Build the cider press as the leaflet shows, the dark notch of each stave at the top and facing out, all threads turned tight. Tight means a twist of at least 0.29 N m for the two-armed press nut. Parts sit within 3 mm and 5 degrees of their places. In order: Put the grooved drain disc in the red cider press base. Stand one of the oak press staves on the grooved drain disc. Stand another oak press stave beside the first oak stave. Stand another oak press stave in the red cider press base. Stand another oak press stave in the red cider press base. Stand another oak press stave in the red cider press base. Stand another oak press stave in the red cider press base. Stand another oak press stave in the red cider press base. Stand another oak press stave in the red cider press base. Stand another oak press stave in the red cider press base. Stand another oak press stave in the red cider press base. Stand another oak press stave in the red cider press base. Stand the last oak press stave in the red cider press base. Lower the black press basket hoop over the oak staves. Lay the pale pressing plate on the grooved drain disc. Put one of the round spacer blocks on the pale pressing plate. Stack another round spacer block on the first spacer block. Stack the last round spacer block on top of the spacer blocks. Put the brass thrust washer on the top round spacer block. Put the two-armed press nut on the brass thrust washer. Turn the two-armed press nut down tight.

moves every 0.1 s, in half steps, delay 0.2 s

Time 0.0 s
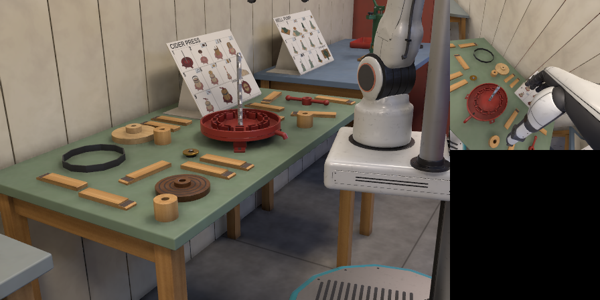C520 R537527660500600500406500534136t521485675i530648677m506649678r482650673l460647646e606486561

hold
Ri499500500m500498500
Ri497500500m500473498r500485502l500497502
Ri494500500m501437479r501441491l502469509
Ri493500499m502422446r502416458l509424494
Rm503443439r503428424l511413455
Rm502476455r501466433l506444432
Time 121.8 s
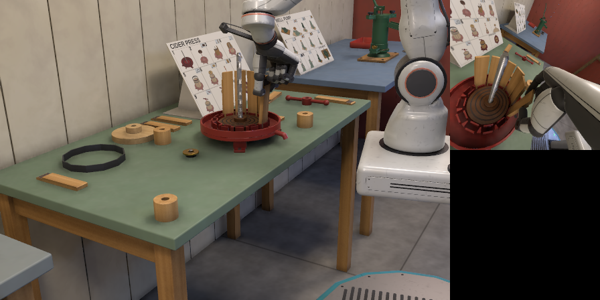C520 R527596635491599510557497582018t524539654i524593656m509564590r486560580l469559573e605484573

R505502497t500496501i500503500
Rt499494500i499506500m500499506r500499502l501497503
Rt499496500m500499508r500498509l501497508
Ri499504500m500500508r500499507l500499506
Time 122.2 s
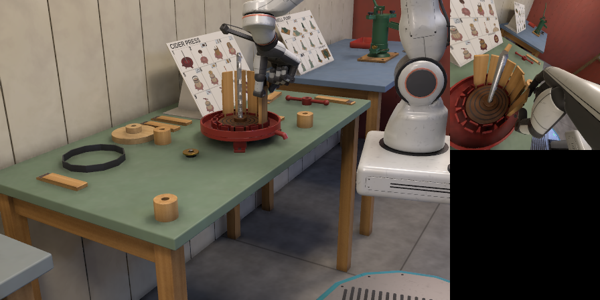C520 R528596635491599510557497582023t524536655i524596656m509564590r486560580l469559573e605484573

Rm500500508r500499505l501499504
Rm500499507r500500503l501500502
Rm500499506l501500502
Rr500500503l500500502
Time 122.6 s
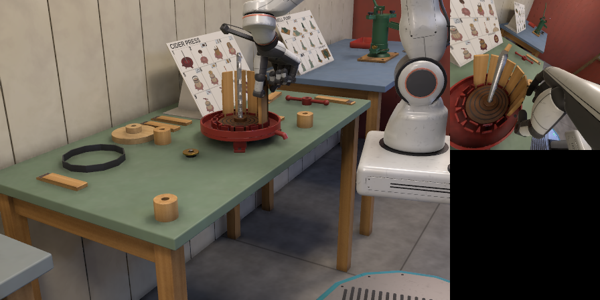C520 R528596635491599510557497582028t523533654i523601657m509563601r486558588l469556580e605484573

Rr500500503l500500503
Rr500500503
R502498501l501500502
R509496496r500499502
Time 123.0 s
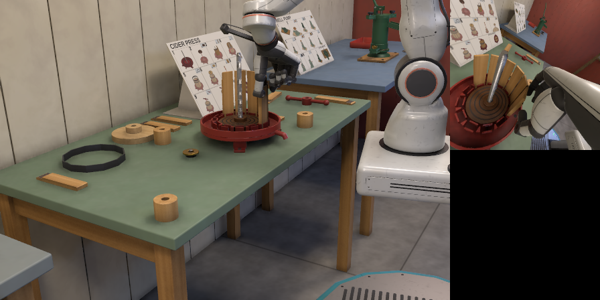C520 R528596635491599510557497582028t523533654i523601657m509562605r486558591l469556583e605484573

R517494492500498500500l501500501
R519488491
R520482489
R518472489
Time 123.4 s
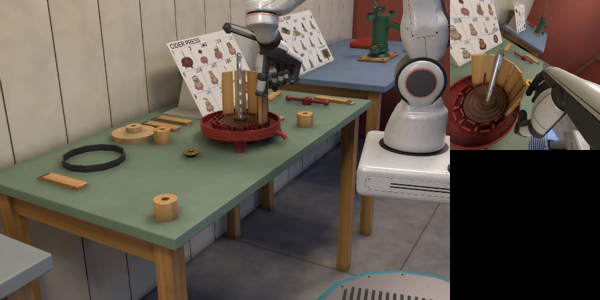C520 R530595634490599510556497583028t523533654i523601657m509562605r486557594l470556584e607484572

R517460490
R518446497498502499500
R515438506498506499500
R507444533496514499500
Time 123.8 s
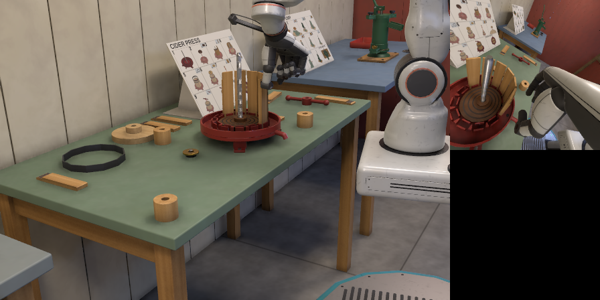C520 R533588632490599510556497583028t523533654i523601657m509562605r486557594l470556585e614483570

R500460565494522500500
R494480594491528502500
R491492612491532504500
R490504622490532505500
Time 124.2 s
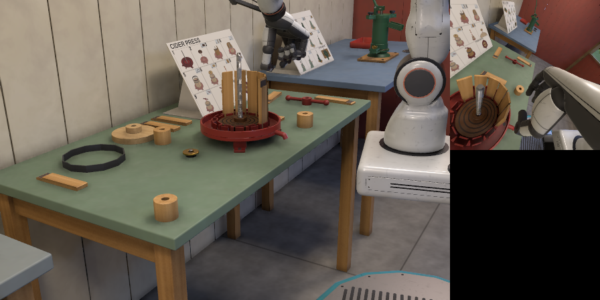C520 R535577641490599507566501575028t523533654i523601657m509562605r486557594l470556585e615483570

R489510624491530508500
R488522619492522506500
R486532615494514505500
R482550605496502499500
